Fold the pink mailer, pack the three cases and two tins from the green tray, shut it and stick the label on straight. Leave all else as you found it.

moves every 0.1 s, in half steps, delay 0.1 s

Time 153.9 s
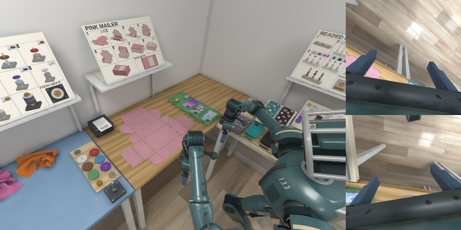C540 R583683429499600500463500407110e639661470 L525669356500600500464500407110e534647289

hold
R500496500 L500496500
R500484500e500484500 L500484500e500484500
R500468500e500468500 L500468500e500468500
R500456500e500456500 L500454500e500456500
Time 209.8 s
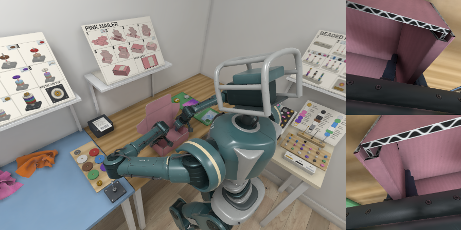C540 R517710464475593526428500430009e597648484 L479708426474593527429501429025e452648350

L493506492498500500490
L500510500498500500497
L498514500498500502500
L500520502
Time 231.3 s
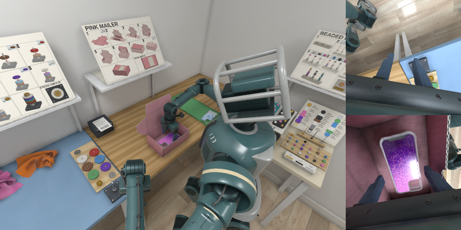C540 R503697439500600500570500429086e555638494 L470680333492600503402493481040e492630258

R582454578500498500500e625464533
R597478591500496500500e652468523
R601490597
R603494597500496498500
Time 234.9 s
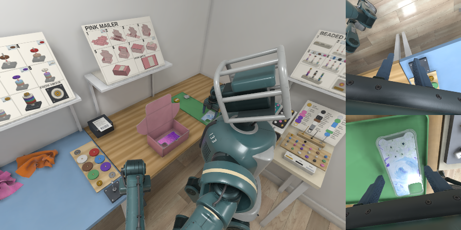C540 R578708501500600500579500438086e641619474 L470680333492600503402493481040e492629258

R500510500
R500510500
R500510500
R500500500
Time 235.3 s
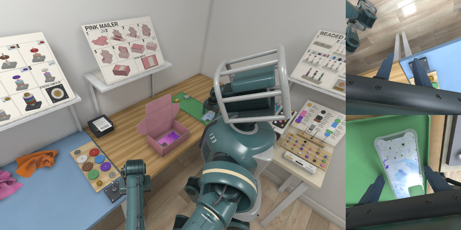C540 R578710501500600500579500438086e640620475 L470680333492600503402493481040e492630258

hold
hold
hold
hold
hold
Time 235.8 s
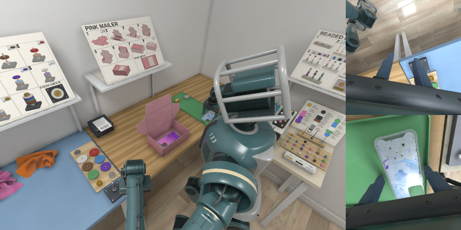C540 R578710501500600500579500438086e640620475 L470680333492600503402493481040e492630258

R496500502500502500496
R494500502500502500493
R492500505
R494500504500500502500
R496504502
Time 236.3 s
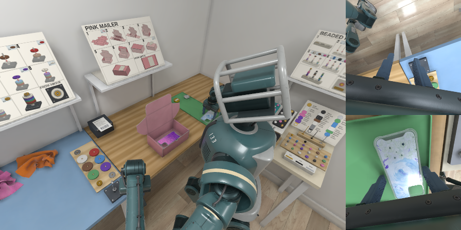C540 R577710502500600500578500437079e639621475 L470680333492600503402493481040e492630258

R500508500
hold
hold
hold
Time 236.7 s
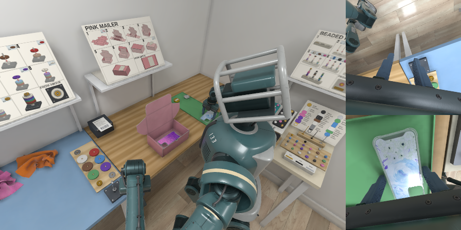C540 R577711502499600500578500438079e639621476 L470680333492600503402493481040e492630258

R500500500500500500488
hold
hold
hold
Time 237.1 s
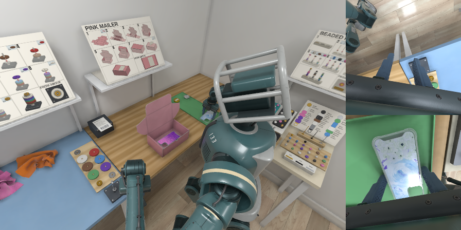C540 R577711502499600500578500438075e639621476 L470680333492600503402493481040e492630258

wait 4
R498468498
R489436491
R460430467500504500500e502500498
R426442441500506498500e478514526
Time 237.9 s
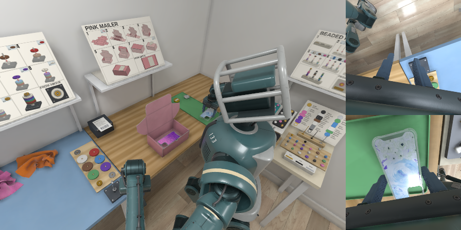C540 R575703501499600500578501437075e641619474 L470680333492600503402493481040e492630258

R402450425500506498500
R398456419498506500500
R398460417498508500500
R398464417498508500500
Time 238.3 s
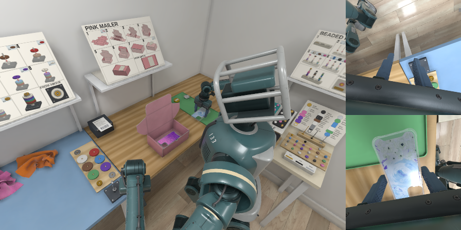C540 R555692485500600500574500433075e632622483 L470680333492600503402493481040e492630258

R398472415498506500500
R397480411498506500500
R399490409
R399496409e340516530
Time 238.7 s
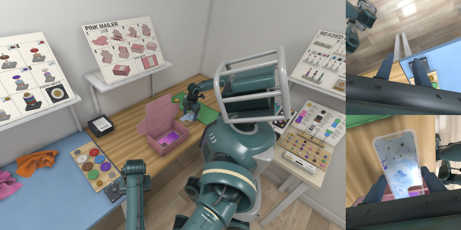C540 R534687467500600500571500430075e607627496 L470680333492600503402493481040e492630258

R399502407500502500500
R399506407
R405514407
R414524416498502502500
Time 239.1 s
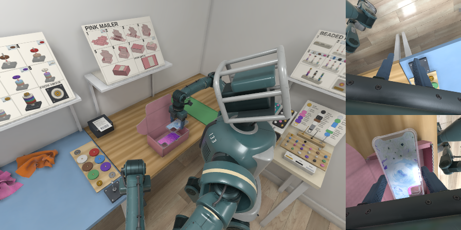C540 R513687448501600501571500429075e572631499 L470680333492600503402493481040e492630258

R444554448
R476582480e471528486
R498582498e496526494
R502562502500500500514
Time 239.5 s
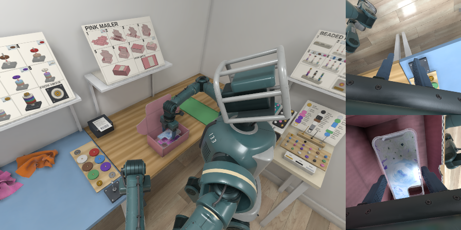C540 R503697438500600500570500429075e554636494 L470680333492600503402493481040e492630258

R502532502500500500511
R500510500
hold
hold
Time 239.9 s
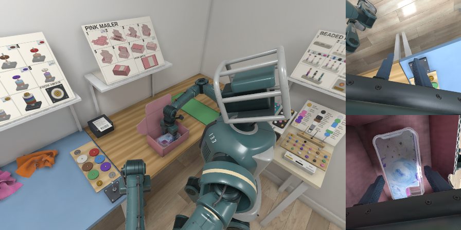C540 R503705438500600500570500429086e554639494 L470680333492600503402493481040e492630258

hold
R500444502
R507394508
R537400535
R573440567
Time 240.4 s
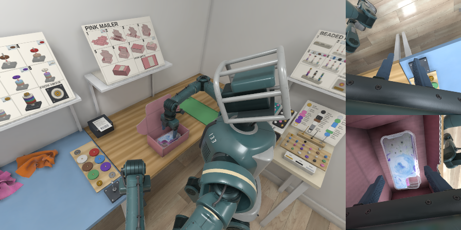C540 R504692440499600500570501429086e555635495 L470680333492600503402493481040e492630258

R595470589
R601484595
R603492595
R599492597500500500503
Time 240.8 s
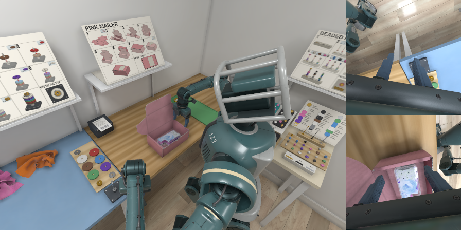C540 R523686458499600500570500428086e582630500 L470680333493600503402493481040e492630258

R586496608
R567500618502500500494
R531506628
R498512635502500498489
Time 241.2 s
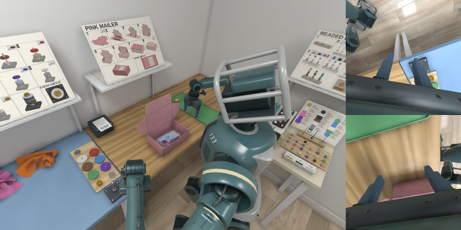C540 R540685481499600500570500428083e613626494 L470680333492600503402493481040e492630258

R472516634
R459520631502500500496
R453520632
R451524632502500500496
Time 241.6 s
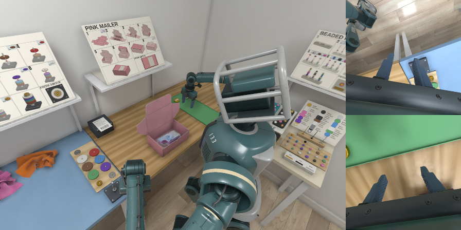C540 R534689509500600500570500428072e610626495 L470680333492600503402493481040e492630258

R449542630
R451556628502500500496e403518517
R456542615e401512511
R459516603
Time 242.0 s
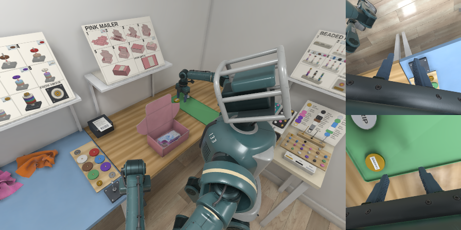C540 R526696533500600499570499428064e593630500 L470680333492600503402493481040e492629258

R466502583
R479500546
R489502515
hold
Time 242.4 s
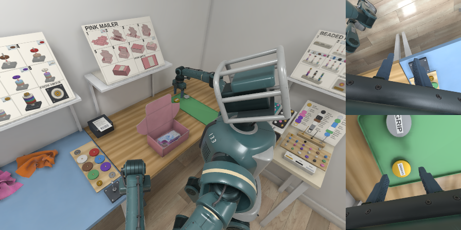C540 R520698550500600499570499429064e576632500 L470680333492600503402493481040e492630258

hold
R498500498
hold
R494520498
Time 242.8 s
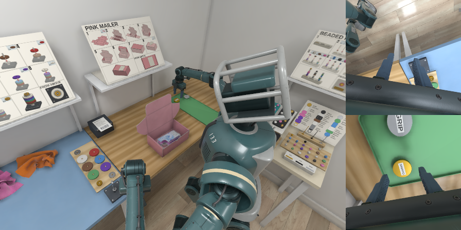C540 R520698550500600500570500429064e575632500 L470680333492600503402493481040e492630258

R486548497
R486562497
R494558498
R500538500
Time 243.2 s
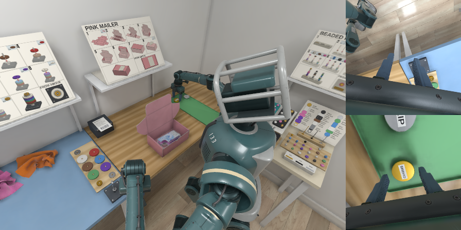C540 R517708549500600500570500428064e572635499 L470680333492600503402493481040e492630258

R500516500
hold
R500498500500500502479
R500498500
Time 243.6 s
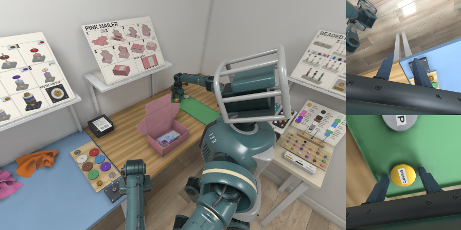C540 R517711549500600500570500429064e570638499 L470680333492600503402493481040e492630258

R500500500500500500500
hold
hold
hold
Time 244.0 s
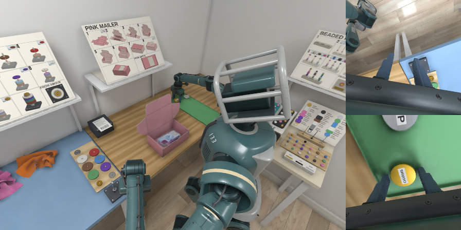C540 R517711549500600500570500429058e571638499 L470680333492600503402493481040e492630258

hold
hold
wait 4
R502466496
R505436486
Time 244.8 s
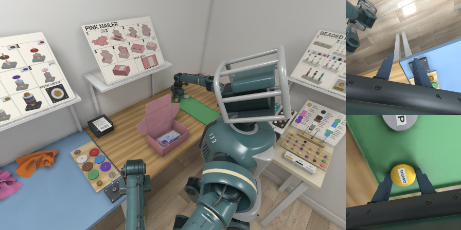C540 R517711549500600500570500429050e571638499 L470680333492600503402493481040e492630258

R517436457
R529458424
R537470403
R544470387
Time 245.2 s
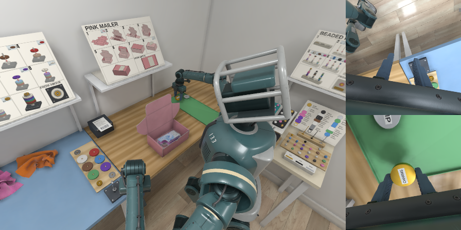C540 R520700541500600501570501429050e584632500 L470680333492600503402493481040e492630258

R549470374
R551472366
R551474366496500498500
R551474366
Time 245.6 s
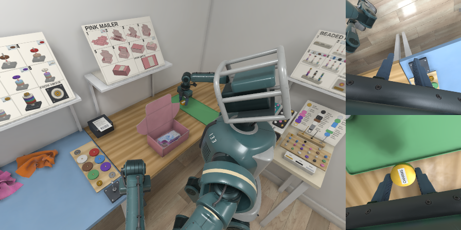C540 R530694516499600502570502429050e604628497 L470680333493600503402493481040e492630258

R545474366
R532476361e527498490
R508480363e490506505
R471488370
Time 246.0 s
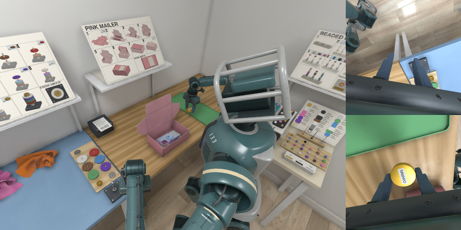C540 R539688487499600501570501428050e614625494 L470680333492600503402493481040e492630258

R435496378
R412502388
R400504395e331518518
R397504399498500500500e329514498
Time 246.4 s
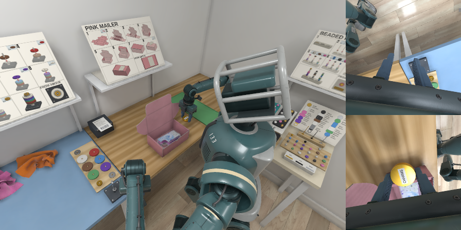C540 R528686462500600501570501428050e593629500 L470680333492600503402493481040e492630258

R397504401e334512478
R397504401e343512461
R407518412
R436550440
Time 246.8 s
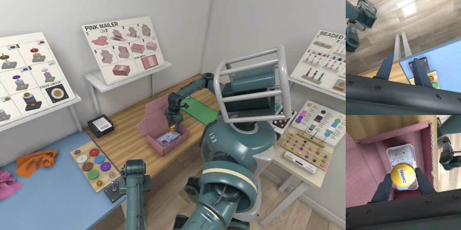C540 R509687444500600500570500428050e558632496 L470680333492600503402493481040e492630258

R466574468
R487572489
R496552498500500500515
R500526502500500500513
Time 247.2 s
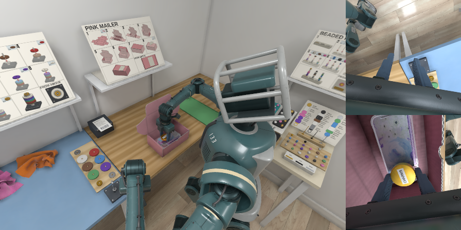C540 R497699432500600500570500428049e546638490 L470680333492600503402493481040e492630258

R500508502
hold
hold
R500500500
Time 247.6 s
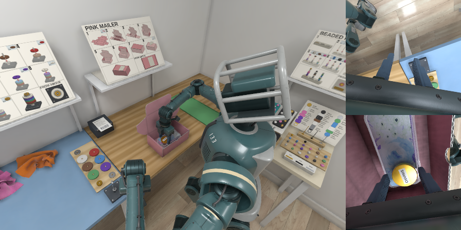C540 R497703433500600500570500428062e546640490 L470680333492600503402493481040e492630258

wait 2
R504444504
R515396515
R547410547e561450534
R582458576502498498500
